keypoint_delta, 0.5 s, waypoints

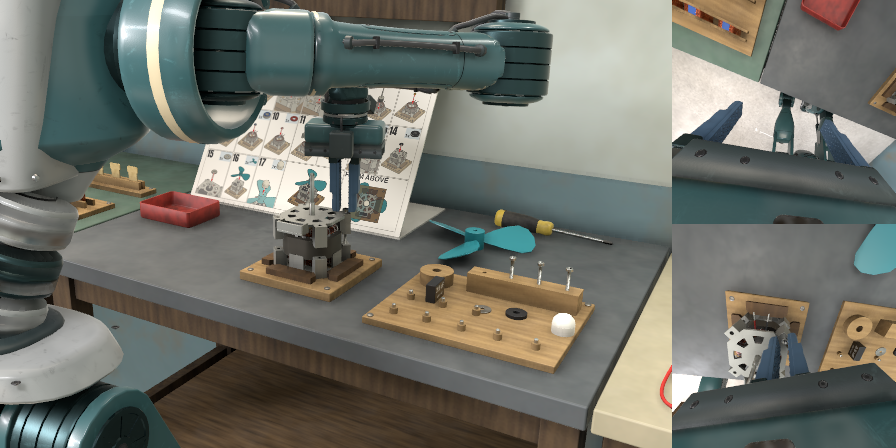R 17 327 1072, 1 100 0, 99 -1 -17, 13. L -416 190 1143, 0 100 0, 93 0 -35, 110. Base. Camera 435, 0 32 95, 100 -1 0

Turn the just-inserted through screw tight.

R500500501514500502486500495 L500500500 B500500500
